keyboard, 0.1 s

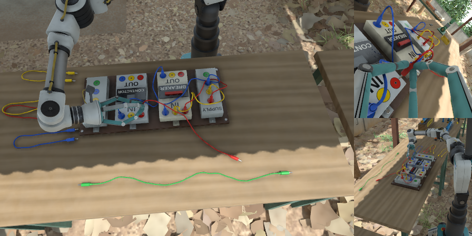R -144 770 423, 88 36 32, 40 -18 -90, 6, tips 0 -15 199, 6 4 199, -6 4 198. Base. Camera 876, -2 90 44, 100 2 0

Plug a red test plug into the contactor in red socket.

> x6
